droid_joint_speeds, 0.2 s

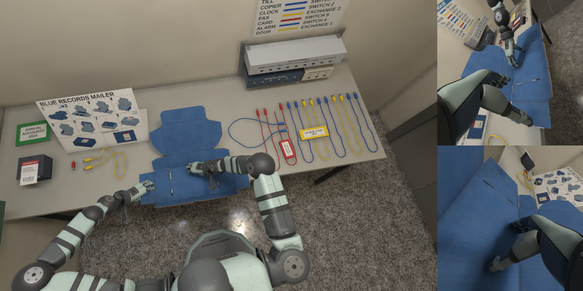R joints 102 3 22 87 -11 3 -60, 509 -5 866, 0 2 -100, 51 86 1, 81, tips 12 -10 103, 18 89 104, 3 90 106, -10 90 102. L joints 137 57 17 118 14 -13 -94, 439 234 999, 1 -3 -100, -52 85 -3, 81, tips 13 10 103, 18 -88 105, 3 -89 105, -11 -90 102. Torso joints 821. Base. Camera 182 -27 2084, 34 -9 -94, -25 -97 0

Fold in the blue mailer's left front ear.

[-0.05, 0.04, -0.06, -0.21, -0.09, -0.24, -0.08, 0.00, 0.000, 0.000, 0.000, 0.000, 0.000, 0.000, 0.000, 0.000, 0.000, 0.000, 0.000, 0.000, 0.01, 0.00, 0.00, 0.02, 0.01, 0.01, 0.00, 0.00, 0.000, 0.000, 0.000, 0.000, 0.000, 0.000, 0.000, 0.000, 0.000, 0.000, 0.000, 0.000, 0.000, -0.046, 0.059, -0.06]
